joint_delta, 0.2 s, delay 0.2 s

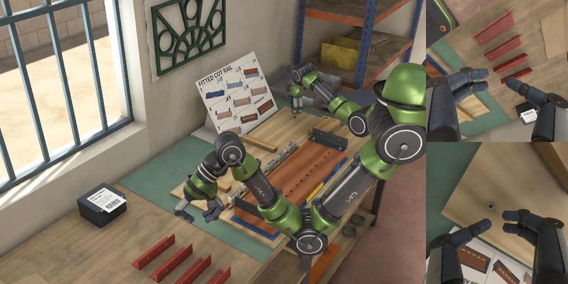R joints 17 34 76 -18 -74 -154, 688 -433 55, 0 0 -100, -73 69 0, 16, tips 0 -17 129, 12 16 131, -12 16 131. L joints 32 22 125 -17 -104 -165, 470 499 195, 6 5 -100, 55 83 8, 26, tips 0 22 129, 12 -21 130, -12 -21 130. Torso joints 543. Base. Camera -137 1187 1033, 53 -66 -54, -79 -62 -2

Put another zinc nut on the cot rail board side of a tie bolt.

R514518466498515506499t500500501i500500500m500500500 L500500500500500500501t500500500i500500500m500500500 B500500500
